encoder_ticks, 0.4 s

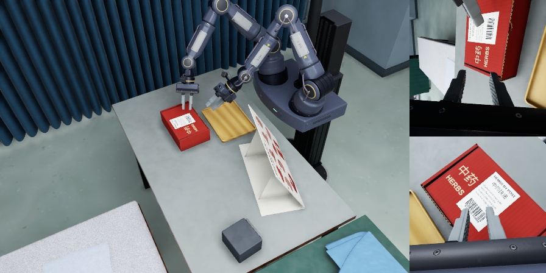R joints 9 41 3 96 25 26 -87, 572 -155 916, 34 48 -81, 82 -57 1, 25. L joints -80 60 -50 118 15 -12 -59, 485 -49 967, 76 -13 -64, -64 -1 -77, 37. Torso joints 542. Base. Camera 1046 1159 2132, -27 -64 -72, -89 44 -6
2154,2520,2081,3136,2329,2344,1057,25,1142,2736,1482,3389,2217,1910,1382,37,542,0,0,2048

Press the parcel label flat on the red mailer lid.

2270,2393,2054,3142,2329,2504,966,83,1147,2732,1485,3389,2215,1908,1382,97,542,0,0,2048
